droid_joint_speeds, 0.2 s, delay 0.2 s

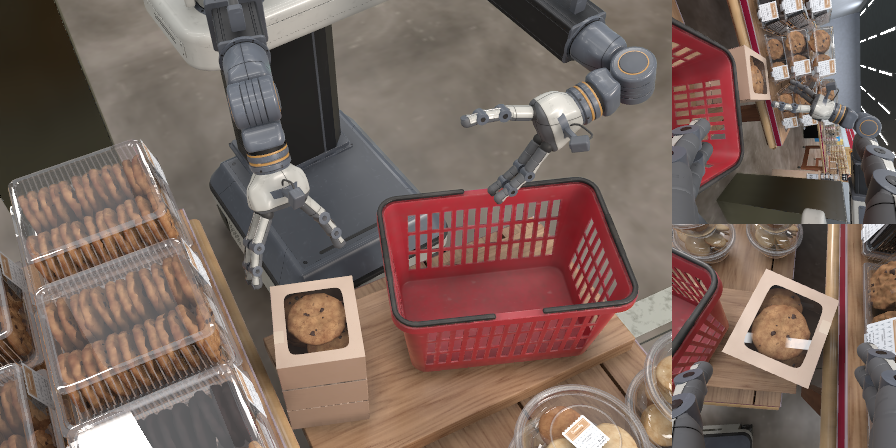R joints 19 92 75 4 -64 67, 634 -352 324, 47 -9 -88, 3 -99 12, 126, tips 0 -75 146, 12 74 147, -12 74 147. L joints 1 87 261 72 -99 70, 691 -48 411, -16 -94 -29, -28 -24 93, 126, tips 0 75 145, 12 -74 147, -12 -74 147. Torso joints 577. Camera 1309 -607 1256, -58 28 -77, 51 86 -7

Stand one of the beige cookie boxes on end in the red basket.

[0.00, -0.01, 0.008, 0.00, 0.02, 0.09, 0.00, 0.000, 0.000, 0.000, 0.000, 0.000, 0.000, 0.000, 0.000, 0.000, 0.00, 0.00, 0.000, 0.00, 0.00, 0.00, 0.00, 0.000, 0.000, 0.000, 0.000, 0.000, 0.000, 0.000, 0.000, 0.000, 0.000]
